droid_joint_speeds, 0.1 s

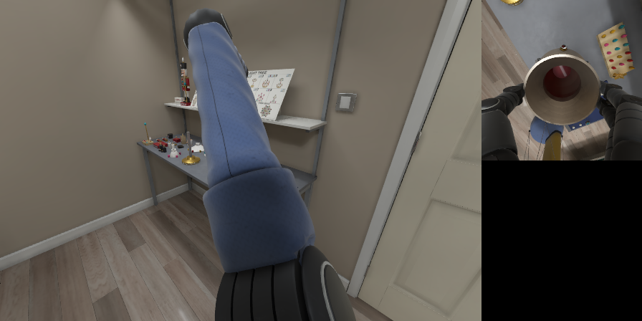R joints 146 35 103 63 64 60 -50, 465 -1037 1017, 0 0 -100, -84 -55 0, 120, tips 0 -74 177, 15 69 179, -15 69 179. Torso joints 430. Base. Head -72 22. Camera 82 -97 1282, 28 -88 -39, -95 -31 0

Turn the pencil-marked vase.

[0.02, -0.03, 0.00, 0.04, -0.07, -0.01, 0.12, 0.31, 0.000, 0.000, 0.000, 0.000, 0.000, 0.000, 0.000, 0.000, 0.000, 0.001, 0.000, 0.000, 0.00, 0.00, 0.00]
